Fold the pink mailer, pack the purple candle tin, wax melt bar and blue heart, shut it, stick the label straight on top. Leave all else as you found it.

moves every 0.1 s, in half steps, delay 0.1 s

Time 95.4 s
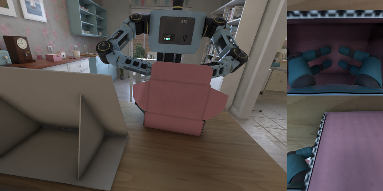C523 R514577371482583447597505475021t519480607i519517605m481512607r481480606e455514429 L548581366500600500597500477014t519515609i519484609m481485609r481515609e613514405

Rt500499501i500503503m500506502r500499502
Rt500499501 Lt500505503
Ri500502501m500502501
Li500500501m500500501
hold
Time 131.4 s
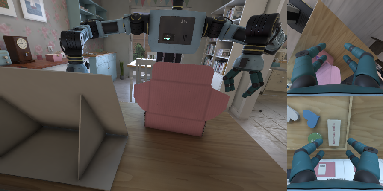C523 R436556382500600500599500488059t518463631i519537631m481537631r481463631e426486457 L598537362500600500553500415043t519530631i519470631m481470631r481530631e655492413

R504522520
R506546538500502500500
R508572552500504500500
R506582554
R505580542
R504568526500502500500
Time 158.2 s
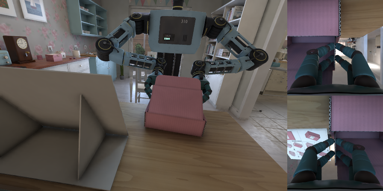C523 R518553383480546413598502479006t519488630i519510630m481511631r481489631e454510426 L568553372480546413597499476000t519506630i519494630m481493631r481505631e654513426

Rt500493501i500509501m500509500
Rr500497501
Rm500501500
hold
Re507478476
Re517458455
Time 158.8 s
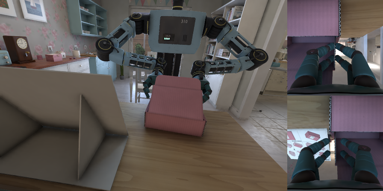C523 R518553383480546413598502479026t519479631i519521631m481521631r481479631e455510426 L568553372480545413597499477000t519506630i519494630m481493631r481505631e654513426

Re527438437
Re536426430
R500498500500500500500e544420431
R499494506e546424438
R502486518e538450459
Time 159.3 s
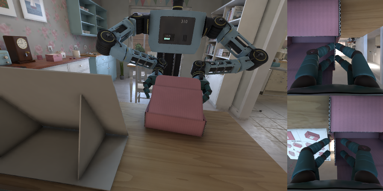C523 R518553383481545413598502480026t519479631i519521631m481521631r481479631e461497413 L568553372480546413597499477000t519506630i519494630m481493631r481505631e654513426

R505478532e525474476
R507472541
R498474546505508503500e534474476
R467482542510524510500e579414449
R430488536516542517500e582388447
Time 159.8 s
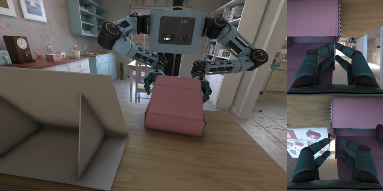C523 R518549389480546414598502478026t519479631i519521631m481521631r481479631e467491408 L568553372480545413597499477000t519506630i519494630m481493631r481505631e654513426

R402490528522558524500e563392461
R401484522526554525500e519416485
R427476512535530521500e480418502 Lt500475484
R457464501549498516500e447406520
R479452488564470512500e409390543
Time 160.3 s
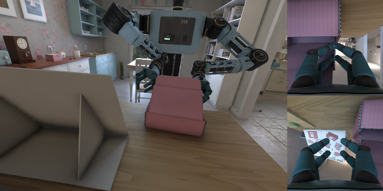C523 R504547394453553429588518456026t519479631i519521631m481521631r481479631e474476403 L568553372480545413597499476000t519506630i519494630m481493631r481505631e654513426

R490444482578454511500e390390566
R495436477586444509500e386398583
R501434475588438509500
R508434472586434507500
R515438468579428507500
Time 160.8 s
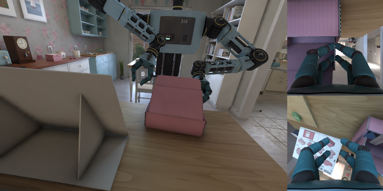C523 R500538391463579451592539494026t519479631i519521631m481521631r481479631e456456414 L568553372480545413597498476000t519506630i519494630m481493631r481505631e654513426

R529446465571420505500
R543456462560410501500
R558468458547402498500
R566476458536398496500
R572482457529396493500
